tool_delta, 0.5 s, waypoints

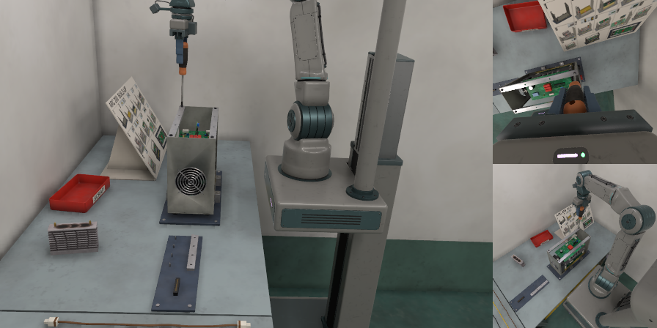R -192 234 1429, -1 100 0, 11 0 99, 33. Base. Camera 639, 2 38 93, 100 -6 0

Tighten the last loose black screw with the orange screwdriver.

R499501501499500615490 B500500500
